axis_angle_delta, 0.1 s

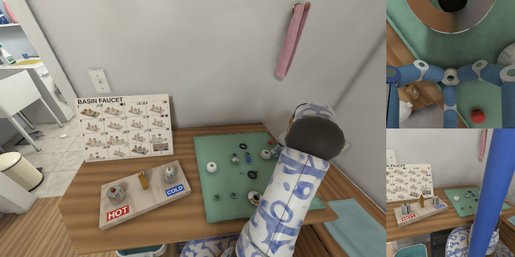R 439 -356 15, 0 0 -100, 85 53 0, 19, tips 0 -18 132, 15 9 133, -15 8 133. Base. Camera 26 139 571, 77 -11 -62, -14 -99 0

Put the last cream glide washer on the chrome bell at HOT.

position: -0.2 0.9 3.1; rotation: 0.01 0.01 1.00 0.5; gripper: 0.4; thumb: 0.0 0.2 -0.1; index: -0.6 -0.3 -0.4; middle: 0.6 -0.3 -0.4
base: 0.0 0.0 0.0
